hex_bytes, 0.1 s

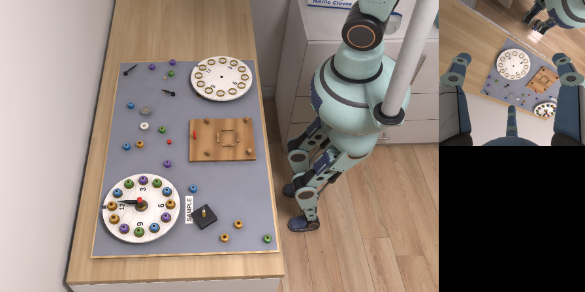R 110 753 1184, 0 100 0, 4 0 -100, 142, tips 0 -82 147, 71 41 147, -71 41 147. Base. Camera 1126, 0 81 59, 100 0 0

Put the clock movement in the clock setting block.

7E38738038008008000208008408007C07DA8008407DA800800800800
